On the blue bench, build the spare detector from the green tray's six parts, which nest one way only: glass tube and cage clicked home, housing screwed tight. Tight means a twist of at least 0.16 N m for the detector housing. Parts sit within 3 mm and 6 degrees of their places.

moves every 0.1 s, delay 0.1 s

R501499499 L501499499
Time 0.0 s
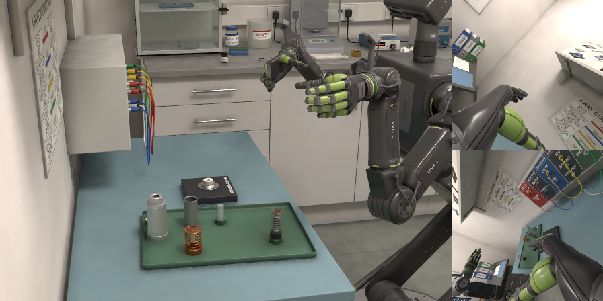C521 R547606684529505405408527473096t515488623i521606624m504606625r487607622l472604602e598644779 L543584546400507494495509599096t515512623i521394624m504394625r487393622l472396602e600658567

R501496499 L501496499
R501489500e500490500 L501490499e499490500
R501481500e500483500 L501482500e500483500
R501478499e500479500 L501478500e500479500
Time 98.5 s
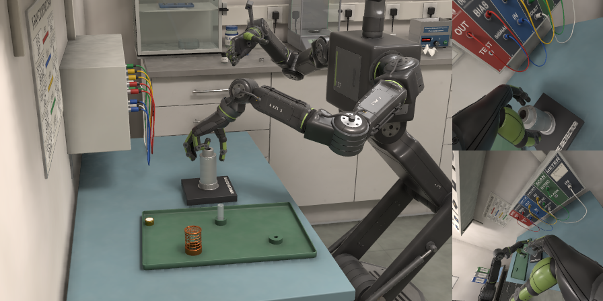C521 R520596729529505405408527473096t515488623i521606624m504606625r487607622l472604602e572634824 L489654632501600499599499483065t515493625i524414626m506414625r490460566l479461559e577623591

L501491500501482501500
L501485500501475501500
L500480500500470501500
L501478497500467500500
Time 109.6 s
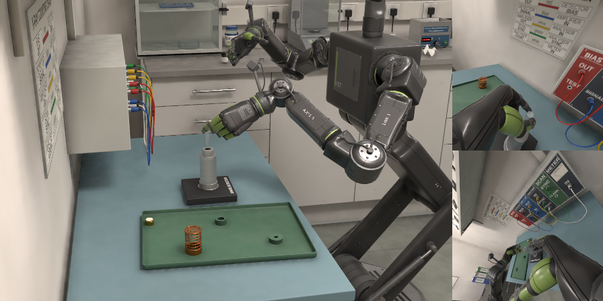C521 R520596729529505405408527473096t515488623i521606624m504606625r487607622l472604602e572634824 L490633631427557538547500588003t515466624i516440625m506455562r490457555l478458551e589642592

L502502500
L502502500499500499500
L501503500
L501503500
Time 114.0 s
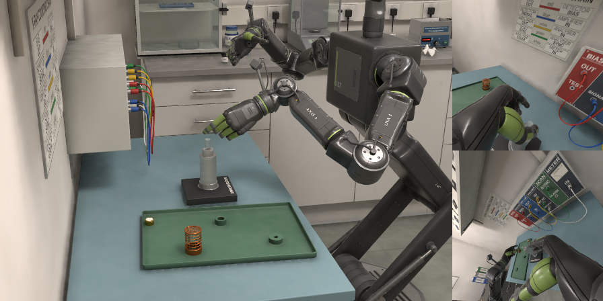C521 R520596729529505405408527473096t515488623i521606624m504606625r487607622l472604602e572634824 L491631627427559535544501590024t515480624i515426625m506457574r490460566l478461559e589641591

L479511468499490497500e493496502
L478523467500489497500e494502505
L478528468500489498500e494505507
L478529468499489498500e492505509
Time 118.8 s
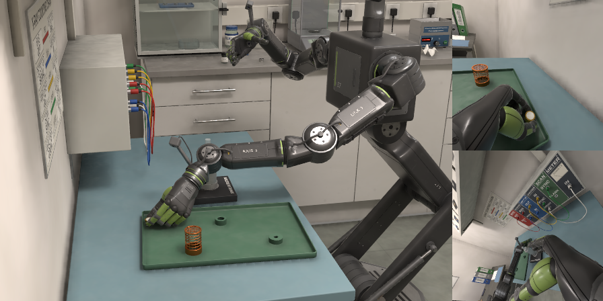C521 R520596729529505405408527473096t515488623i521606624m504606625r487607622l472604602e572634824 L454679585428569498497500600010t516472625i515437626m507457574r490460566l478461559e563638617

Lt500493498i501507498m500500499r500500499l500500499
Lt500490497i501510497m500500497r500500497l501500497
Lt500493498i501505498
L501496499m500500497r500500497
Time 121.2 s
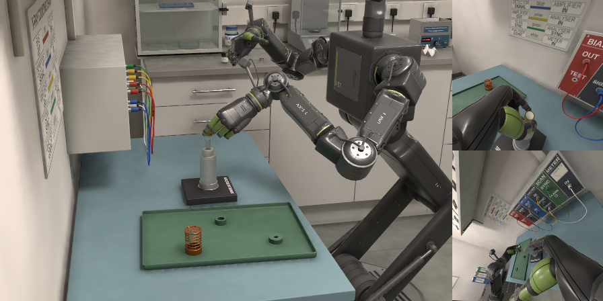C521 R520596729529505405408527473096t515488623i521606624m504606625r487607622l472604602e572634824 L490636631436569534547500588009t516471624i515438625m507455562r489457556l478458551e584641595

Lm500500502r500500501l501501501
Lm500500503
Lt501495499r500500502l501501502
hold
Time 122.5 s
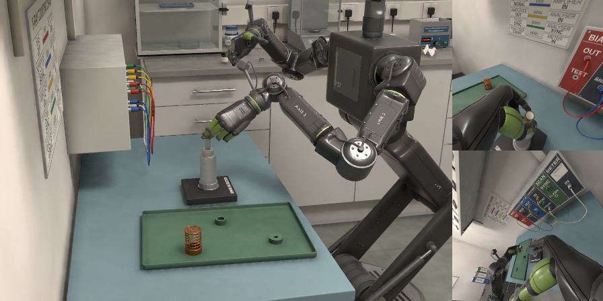C521 R520596729529505405408527473096t515488623i521606624m504606625r487607622l472604602e572634824 L490638631437570533547501588010t516471624i515438626m507455565r490458559l479459553e584642595

L501504499
L501504499
L502503499
L502503499
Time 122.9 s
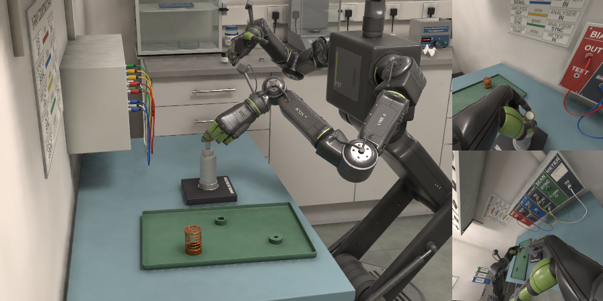C521 R520596729529505405408527473096t515488623i521606624m504606625r487607622l472604602e572634824 L490640631437570533547501588010t516471624i515438626m507455565r490458559l479459553e585643595

L501504500
L501504500
L501504499
Lt499494498i501507498
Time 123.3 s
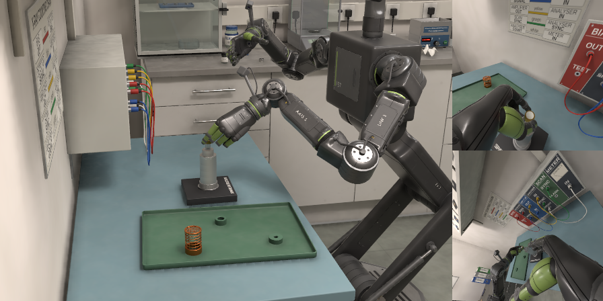C521 R520596729529505405408527473096t515488623i521606624m504606625r487607622l472604602e572634824 L490641631437570533547501588009t517471624i515438626m507455565r490458559l479459553e586644596

Lt499493498i501508498
Lt499492498i501509497m500500499r500500499l500500499
Lt499490498i501510497m500500498r500500498
Lt499491498i501509497
Lt500496499i501503499m499500500r500499500
Lt500501500i500499500m500500502r500500501l500500501
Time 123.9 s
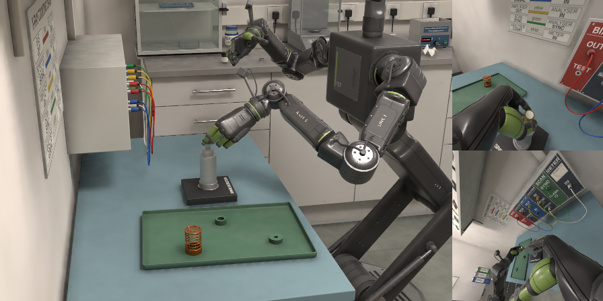C521 R520596729529505405408527473096t515488623i521606624m504606625r487607622l472604602e572634824 L490642631437570533547501588009t517471624i516439625m506455564r490457557l478459552e586644596

Lt500503500i500497500
Lt500505500i499495500
Lt499515500i499484500m500501503r500500502l500500502
L501499500500500500500t499516500i500481500m500501505r500499503
Lt498512500m499499504r500502506l501502503
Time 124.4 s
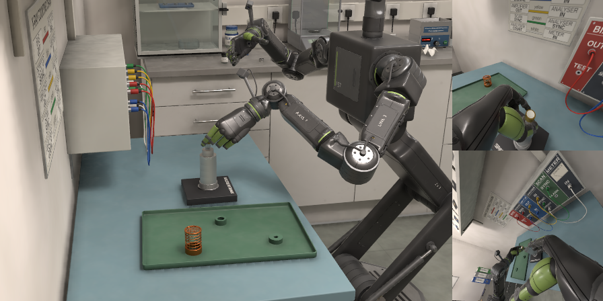C521 R520596729529505405408527473096t515488623i521606624m504606625r487607622l472604602e572634824 L490642631437570533547501588024t517480625i515428626m507456567r490458559l478459554e586644596

Li500494500m499500505l501502503
Lm500501504l501501503
Lr500500502l501501502
Lm500500502l500500502
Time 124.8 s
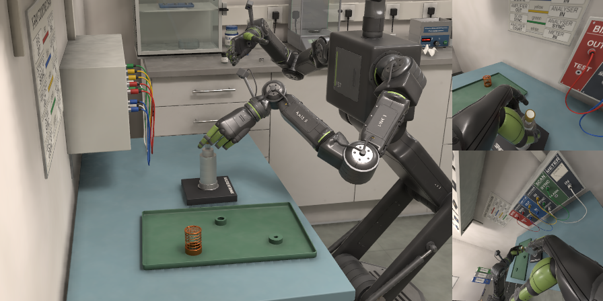C521 R520596729529505405408527473096t515488623i521606624m504606625r487607622l472604602e572634824 L490642631437570533547501588037t515489624i515418626m507457574r490460565l479461558e586644596

Lr500500501
L502498499
hold
L503494498
L506487497
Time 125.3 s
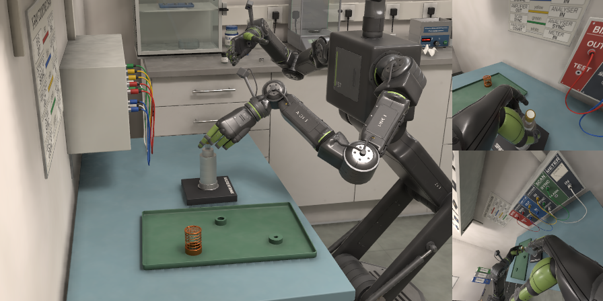C521 R520596729529505405408527473096t515488623i521606624m504606625r487607622l472604602e572634824 L490641631437570533547500588037t515489624i515418626m506456574r490460566l478461559e586643595

L507478494
L507472491e497485492
L506481477501500501500e509488486
L504495460501499503500e524495481
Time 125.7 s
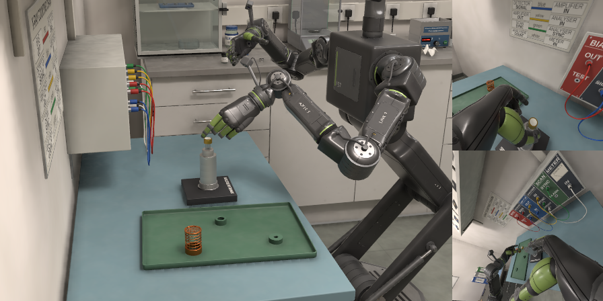C521 R520596729529505405408527473096t515488623i521606624m504606625r487607622l472604602e572634824 L492632626437570533547500588037t515489624i515418626m506456574r490460566l478461559e587639592

L503506451502499504500e533500481
L503510449502499504500e534500483
L503512451502498503500e532499486
L502514452502498503500e528498489
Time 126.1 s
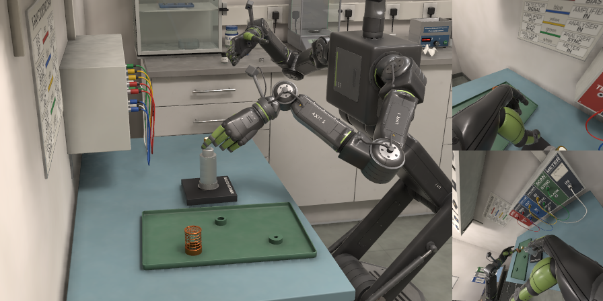C521 R520596729529505405408527473096t515488623i521606624m504606625r487607622l472604602e572634824 L493636604433566534545500589037t515489624i515418626m506456574r490460566l478461559e601638584

L502514452501498504500e525498491
L502514452501498504500e523497492
L502514452502499503500
L502514451502499503500
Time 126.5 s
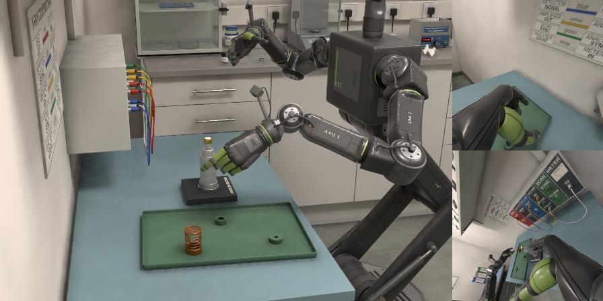C521 R520596729529505405408527473096t515488623i521606624m504606625r487607622l472604602e572634824 L493643583429561534544500590037t515489624i515418626m506456574r490460566l478461559e611637580

L502515452501498504500
L501514453501498504500
L500516454502498503500
L499517454502498503500
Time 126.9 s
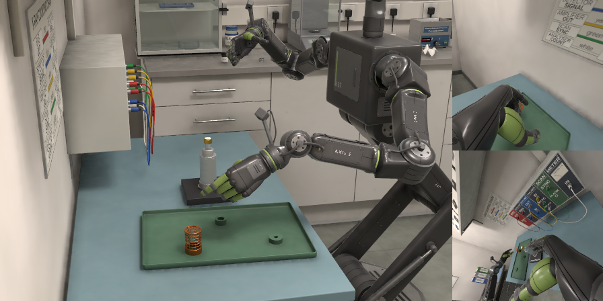C521 R520596729529505405408527473096t515488623i521606624m504606625r487607622l472604602e572634824 L493650561425557534541500591037t515489624i515418626m506456574r490460566l478461559e614636579

L498517460501498503500
L497516468500498503500
L495514480500499502500
L495512491
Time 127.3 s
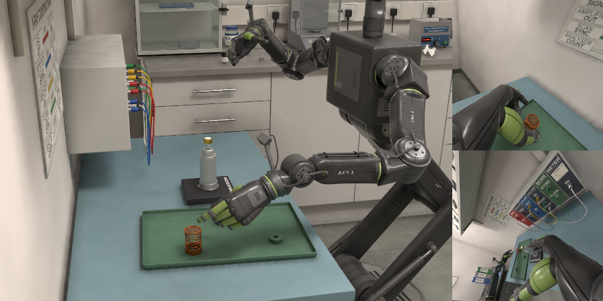C521 R520596729529505405408527473096t515488623i521606624m504606625r487607622l472604602e572634824 L491657547422553534540501592037t515489624i515418626m506456574r490460566l478461559e610636580

L496506498
hold
hold
hold
hold
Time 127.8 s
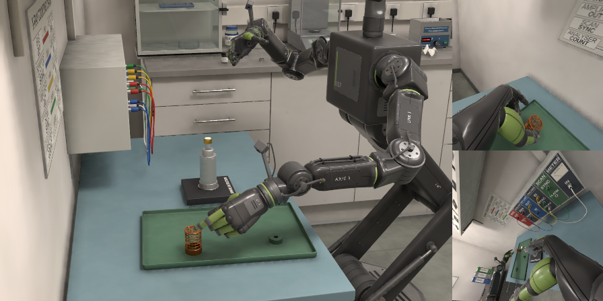C521 R520596729529505405408527473096t515488623i521606624m504606625r487607622l472604602e572634824 L490659546422553533540501592037t515489624i515418626m506456574r490460566l478461559e608637581

hold
L500499501
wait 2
L497505503t500499500i500501500
L492512505t500496500i500504500m500500499
L489516506t500499500i501500500m500501500
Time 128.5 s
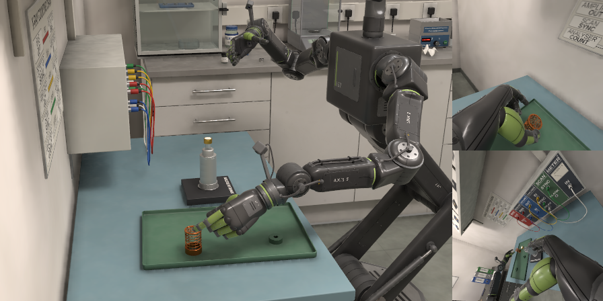C521 R520596729529505405408527473096t515488623i521606624m504606625r487607622l472604602e572634824 L488662547422553533540501592035t515488624i515419626m506456574r490460566l478461559e606638582

L489516506i500499500
L491514505i500499500
L493510503
L496505502m500499500
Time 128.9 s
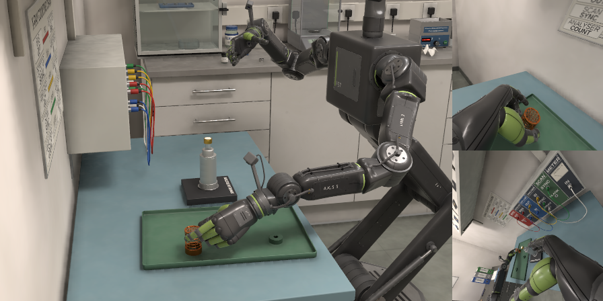C521 R520596729529505405408527473096t515488623i521606624m504606625r487607622l472604602e572634824 L484669549422553533540501592035t515488624i515419626m506457574r490460566l478461559e601641585

L500501501
hold
hold
L501499500501500500500
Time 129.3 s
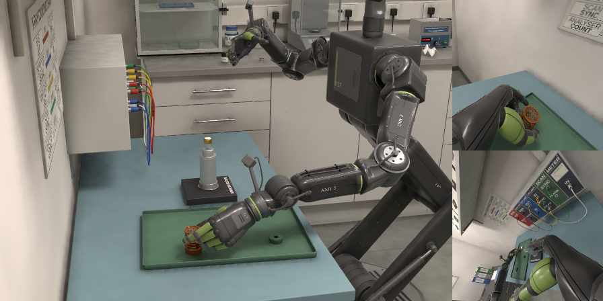C521 R520596729529505405408527473096t515488623i521606624m504606625r487607622l472604602e572634824 L484669550422553533540501592035t515488624i515419626m506456574r490460566l478461559e601641586

hold
hold
Lt500495500i500505500
hold
Li500505500
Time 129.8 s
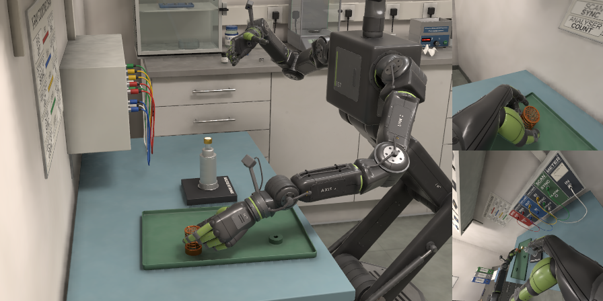C521 R520596729529505405408527473096t515488623i521606624m504606625r487607622l472604602e572634824 L484669550422553534540500592032t515486625i515421626m506456574r490460566l478461559e601641586

Lt500496500i500506500
Lt500496500i500506500
Lt500496500i500506500
Lt500496500i500506500
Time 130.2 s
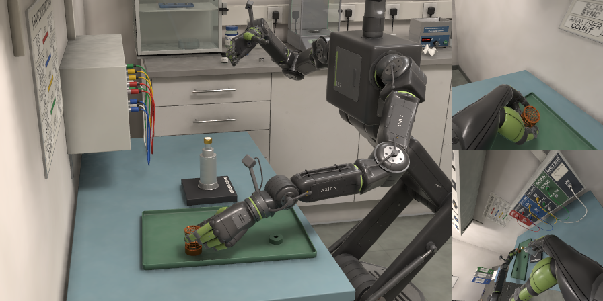C521 R520596729529505405408527473096t515488623i521606624m504606625r487607622l472604602e572634824 L484669550422553534540500592024t515481625i515428626m506456574r490460566l478461559e601641586

Lt500496500i500501500
Li500505499
Lt500492498i501510497m500500497r500500498l501500499
Lt501487497i502515496r500500497l501499497
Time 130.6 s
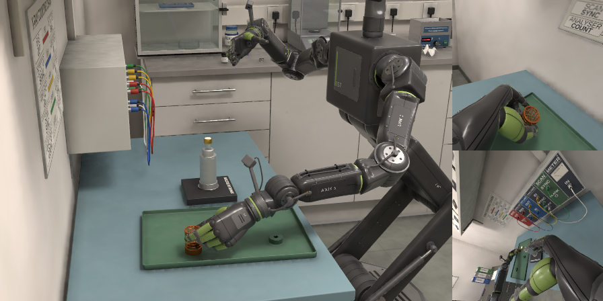C521 R520596729529505405408527473096t515488623i521606624m504606625r487607622l472604602e572634824 L484669550422553534540500592021t515479625i515430626m506456574r490460565l478461559e601641586

Lm500500497
L501497500t501486497m500500497r500500497l501500497
L501491500m500500497r500500497l500500498e502496497
L501484502m500500497l500500498e504494495
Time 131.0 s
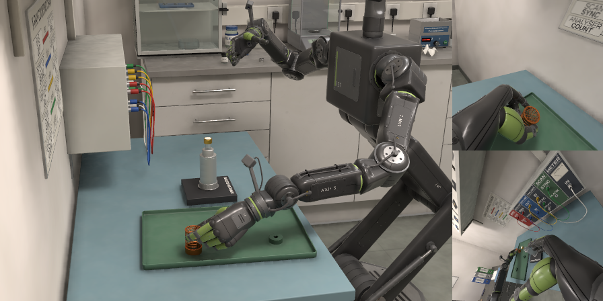C521 R520596729529505405408527473096t515488623i521606624m504606625r487607622l472604602e572634824 L484668550422553534540500592020t515479624i516431625m506456570r490460562l479461555e601640585

L502478511m500500497r500500497l500500498
L502473521
L503472532m500500497r500499497l500499498
L504472539
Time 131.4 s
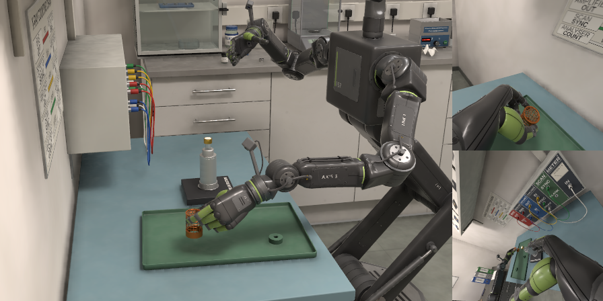C521 R520596729529505405408527473096t515488623i521606624m504606625r487607622l472604602e572634824 L484658558422553534539500592020t515479624i516431625m506456566r490460559l479460553e605640584

L504472543i501513497m500500497r500499498l500499498
L504472544
L504473545
L504473545m500499499r500499499l500499499e496502502
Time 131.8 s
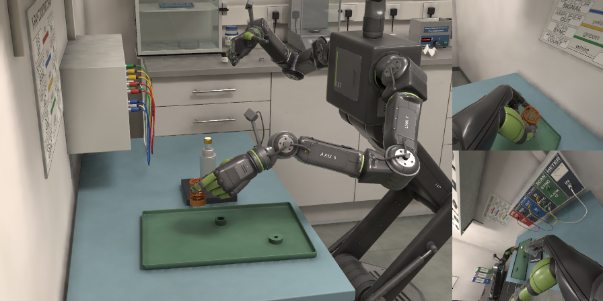C521 R520596729530505405408527473096t515488623i521606624m504606625r487607622l472604602e572634824 L486646577422553533539500592020t515479624i515431625m506456564r490459557l478459551e606643585

L504473544e492500503
L504473544e488501505
L504473544e484501506
L504474544e481500507
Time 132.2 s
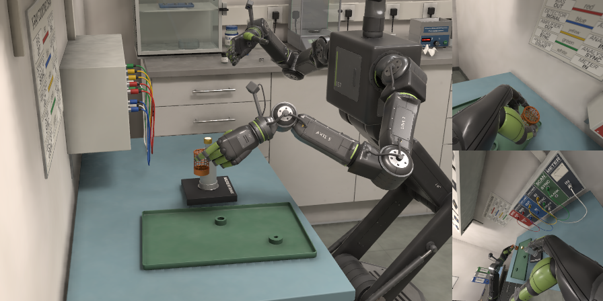C521 R520596729529505405408527473096t515488623i521606624m504606625r487607622l472604602e572634824 L487635596422553533539500592021t515479624i515431625m506455563r490458556l478458551e601643587

L504473544
L504474545
L504477545
L504480545
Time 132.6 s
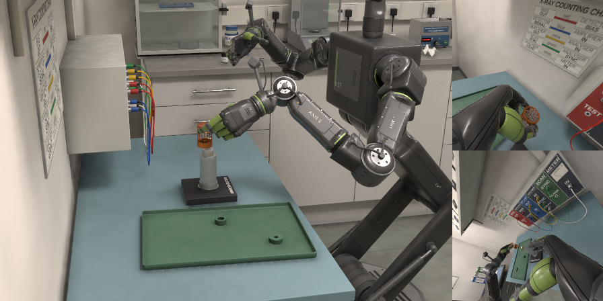C521 R520596729529505405408527473096t515488623i521606624m504606625r487607622l472604602e572634824 L489624616422553533539500592021t515479624i515431625m506455563r490458556l478458551e590643592

L504488541e477498515
L504496534
L503504520
L502509508
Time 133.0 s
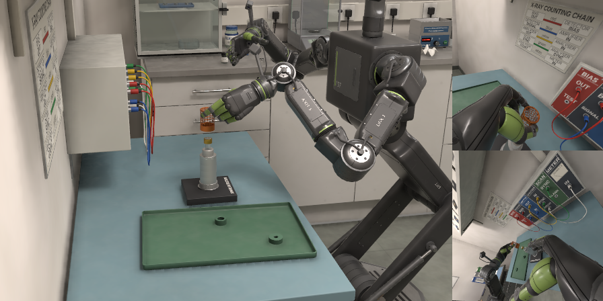C521 R520596729529505405408527473096t515488623i521606624m504606625r487607622l472604602e572634824 L490622631422553533539500592021t515479624i515431625m506455563r490458556l478458551e583644598

L502508502
L501504499
hold
L501500499
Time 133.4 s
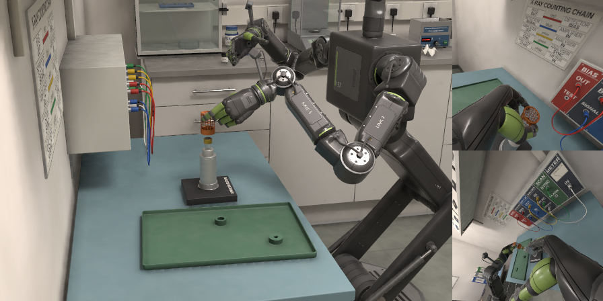C521 R520596729529505405408527473096t515488623i521606624m504606625r487607622l472604602e572634824 L490625631422553534540500592021t515479624i515431625m506455563r490458556l478458551e584645599

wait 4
L502499499
L502499498
L502499498
hold
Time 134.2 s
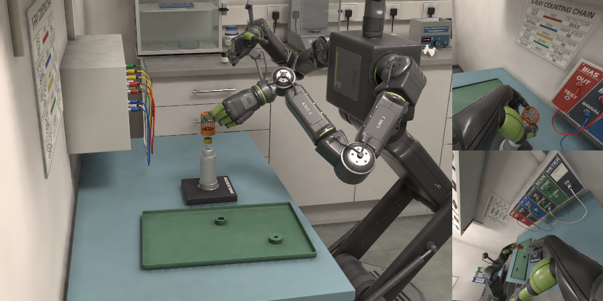C521 R520596729529505405408527473096t515488623i521606624m504606625r487607622l472604602e572634824 L490625631422553534540500592021t515479624i515431625m506455563r490458556l478458551e584645598

hold
L501504499499500500500
L500510499
L500516499
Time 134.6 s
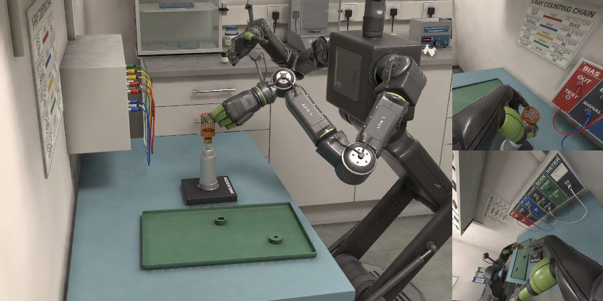C521 R520596729529505405408527473096t515488623i521606624m504606625r487607622l472604602e572634824 L490627631422554533540501592021t515479624i515431625m506455563r490458556l478458551e585646598

L501519500
L502518500e509507498
L501514499
L501511499
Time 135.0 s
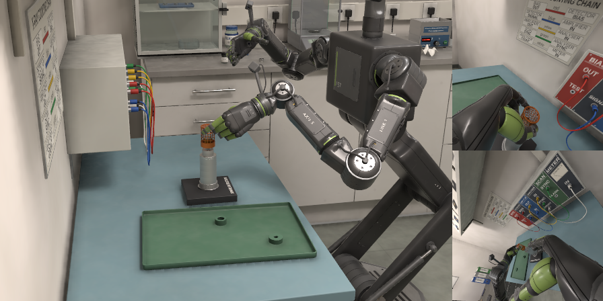C521 R520596729529505405408527473096t515488623i521606624m504606625r487607622l472604602e572634825 L490635631422553533540501592021t515479624i515431625m506455563r490458556l478458551e589650598

L501510499
L501509499
L501507499
L502504500
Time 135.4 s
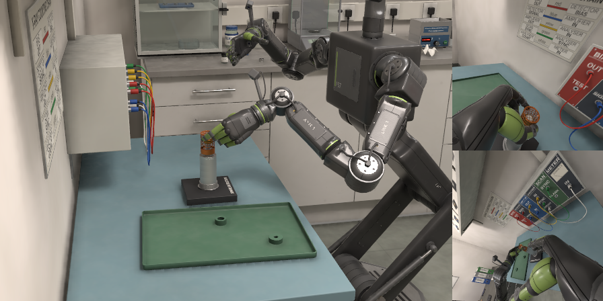C521 R520596729529505405408527473096t515488623i521606624m504606625r487607622l472604602e572634825 L490639631422553533540501592021t515479624i515431625m506455563r490458556l478458551e591652599

L502501500
hold
L501499499
Lt500490498i502510498r500499500
Lt500497500i501503500
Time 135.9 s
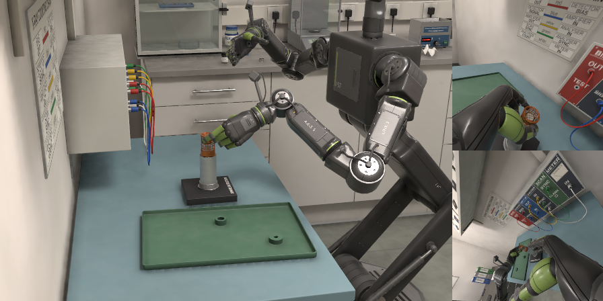C521 R520596729529505405408527473096t515488623i521606624m504606625r487607622l472604602e572634825 L490640631422553533540501592021t515479624i515431625m506455563r490458556l478458551e591652599

Lt500501500i500499500r500501500
Lt500503500i499497500r500501500
Lt500505500i499495500
Lt500505500i500493500m500501505r500501504l500501503
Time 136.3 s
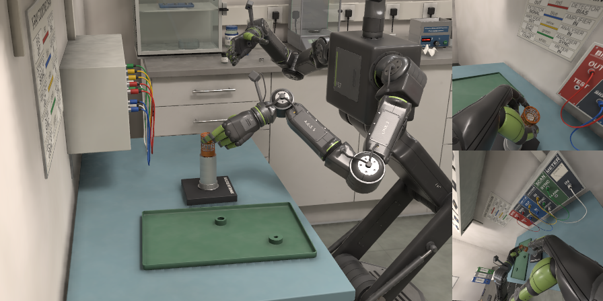C521 R520596729529505405408527473096t515488623i521606624m504606625r487607622l472604602e572634825 L490640631422554533540501592026t515482624i514428625m506455563r490458556l478458551e591652599

Lt500502500m500500506
Li501497500m500500506r500501507l501502506
L501498500m500500506l501501503
L502492499m500501505r500500504
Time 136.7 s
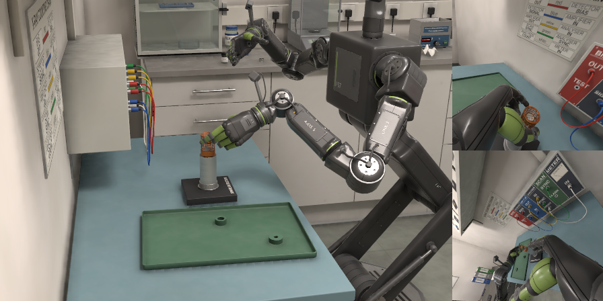C521 R520596729529505405408527473096t515488623i521606624m504606625r487607622l472604602e572634825 L490640631422554533540501592030t515484624i515422625m506456570r491460563l479460556e591652599

L502485499m500501504l500500502
L502483499r499500502
L502484499
L502489499l500500502
